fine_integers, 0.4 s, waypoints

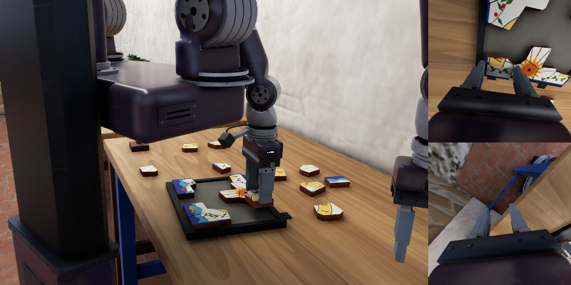R 102 -536 143, 0 1 -100, -45 89 1, 43. L 241 -150 66, 0 1 -100, 45 89 1, 61. Base. Camera -417 -674 431, 67 68 -29, 71 -70 1
10202,-53589,14340,7315,-30530,-171,4298,24114,-15026,6629,-7252,-30548,-137,6115,0,0,0

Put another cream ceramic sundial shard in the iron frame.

10264,-53539,14312,7316,-30537,-177,4298,23965,-16499,6164,-7793,-30443,7,4762,12,-21,3
